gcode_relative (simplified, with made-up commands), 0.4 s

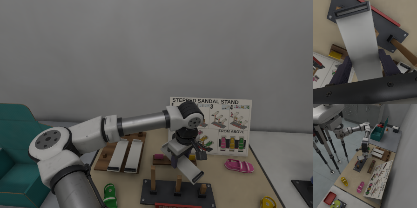R 616 -86 176, 2 3 -100, -62 78 1, 57. Base. Camera 259 1 672, 83 1 -56, 2 -100 0

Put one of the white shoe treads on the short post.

G91 G1 X-24.0 Y-46.6 Z-1.7 A-0.3 B0.7 C-16.0 S47.2
